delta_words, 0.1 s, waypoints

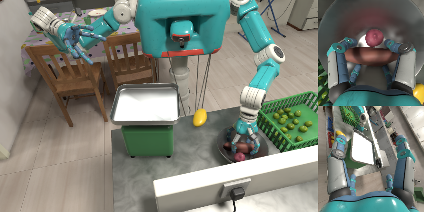R -265 327 666, 84 32 -45, -46 -5 -89, 126, tips 0 -73 123, 72 0 123, 0 72 123, -72 0 123. L 289 682 466, -5 96 -27, -79 -20 -58, 80, tips 0 47 122, 48 0 123, 0 -47 123, -54 0 123. Camera 727, -4 69 72, 100 6 0

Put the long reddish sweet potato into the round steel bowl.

R right 0 L left 1 away 1 close 1t500500500i498500500m500501500r500500501
